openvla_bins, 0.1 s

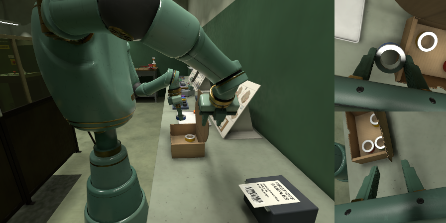R 153 37 626, -1 59 81, 100 0 1, 40. L 71 25 952, 24 92 31, 1 32 -95, 49. Base. Camera 419, -3 -95 -31

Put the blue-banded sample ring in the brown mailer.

128 128 128 128 128 128 93 124 134 111 128 128 128 88 128 128 128
